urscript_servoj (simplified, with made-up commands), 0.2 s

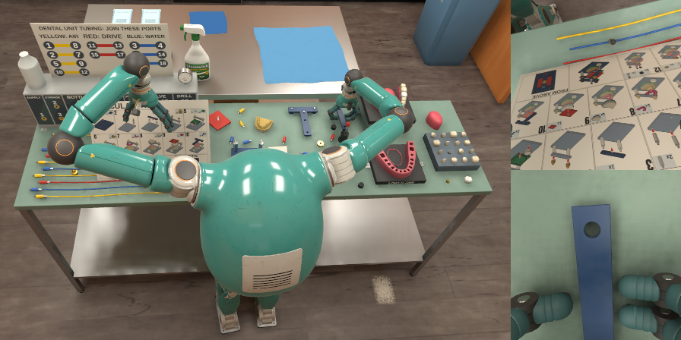R joints 67 79 -61 82 -90 79 -70, 497 -458 -1, 0 -1 -100, -4 -100 1, 30, tips 0 -24 129, 12 23 130, -12 23 130. L joints 117 105 -66 125 -53 108 122, 290 328 306, -1 0 -100, 35 94 0, 126, tips 0 75 145, 12 -74 147, -12 -74 147. Torso joints 461. Base. Camera -715 210 1387, 57 -15 -81, -17 -98 6
right: servoj([1.1611, 1.3856, -1.0597, 1.4238, -1.5654, 1.3722, -1.2245])
right: rq_move(194)
right: set_thumb([0.000, -0.024, 0.129])
right: set_index([0.012, 0.023, 0.130])
right: set_middle([-0.012, 0.023, 0.130])
left: servoj([2.0502, 1.8378, -1.1483, 2.1733, -0.9266, 1.8868, 2.1305])
left: rq_move(0)
left: set_thumb([0.000, 0.075, 0.145])
left: set_index([0.012, -0.074, 0.147])
left: set_middle([-0.012, -0.074, 0.147])
set_torso([0.461])
set_base([0.000, 0.000, 0.0000])

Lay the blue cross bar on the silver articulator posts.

right: servoj([1.1572, 1.3860, -1.0608, 1.4247, -1.5640, 1.3687, -1.2264])
right: rq_move(214)
right: set_thumb([0.000, -0.015, 0.130])
right: set_index([0.012, 0.019, 0.131])
right: set_middle([-0.012, 0.019, 0.131])
left: servoj([2.0524, 1.8357, -1.1465, 2.1719, -0.9255, 1.8890, 2.1328])
set_base([0.000, 0.000, 0.0001])
